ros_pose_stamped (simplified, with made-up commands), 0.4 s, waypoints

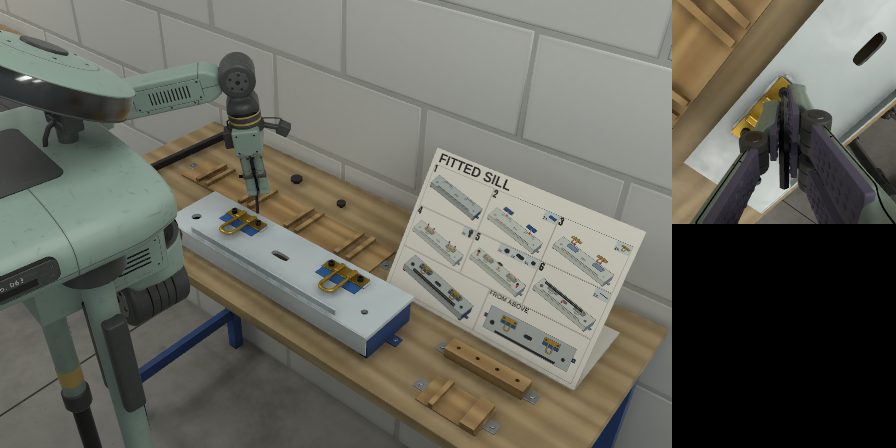R 564 144 167, 7 -6 -100, -64 -77 0, 5. Base. Camera -156 -898 976, 54 60 -59, 75 -67 1
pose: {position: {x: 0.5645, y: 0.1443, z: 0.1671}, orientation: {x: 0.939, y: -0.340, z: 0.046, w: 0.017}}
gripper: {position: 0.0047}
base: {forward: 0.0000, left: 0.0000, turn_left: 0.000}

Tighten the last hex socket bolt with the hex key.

pose: {position: {x: 0.5643, y: 0.1471, z: 0.1711}, orientation: {x: 0.991, y: 0.121, z: 0.049, w: -0.006}}
gripper: {position: 0.0000}
base: {forward: -0.0004, left: 0.0005, turn_left: 0.000}
